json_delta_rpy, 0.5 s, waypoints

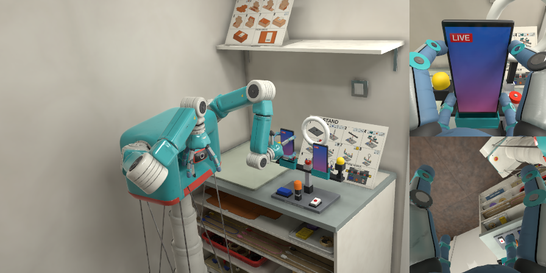R 285 -209 387, 0 0 -100, 0 100 0, 126, tips 0 -73 123, 72 0 123, 0 72 123, -72 0 123. L 375 351 264, 23 97 1, 71 -18 69, 98, tips 0 56 123, 55 0 123, 0 -55 123, -55 0 123. Base. Camera 1040 -1264 961, -53 78 -34, 84 53 -11

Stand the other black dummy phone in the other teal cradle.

{"right": {"position": {"x": -0.4, "y": 0.1, "z": 0.1}, "rotation": {"roll": 0.0, "pitch": -0.1, "yaw": 0.0}}, "left": {"position": {"x": -1.4, "y": 0.2, "z": -15.2}, "rotation": {"roll": 0.0, "pitch": -0.1, "yaw": 0.0}, "grip": 0.66, "thumb": {"thumb_x": 0.0, "thumb_y": -18.5, "thumb_z": -0.9}, "index": {"index_x": -30.0, "index_y": -3.0, "index_z": -3.0}, "middle": {"middle_x": -4.0, "middle_y": 31.0, "middle_z": -4.0}, "ring": {"ring_x": 31.0, "ring_y": -3.0, "ring_z": -4.0}}, "base": {"forward": -0.1, "left": 0.0, "turn_left": 0.0}}
